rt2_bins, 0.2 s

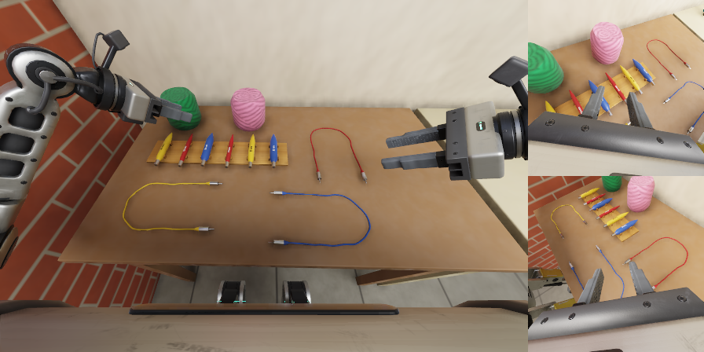R 345 -243 208, 40 63 -67, 88 -47 8, 46. L 487 202 197, 51 -54 -67, -71 -70 2, 41. Base. Head 0 54. Camera 113 0 451, 59 0 -81, 0 -100 0

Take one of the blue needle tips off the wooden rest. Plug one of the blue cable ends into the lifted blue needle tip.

0 120 159 106 116 138 143 148 137 127 113 140 140 151 160 128 128 128 128 128
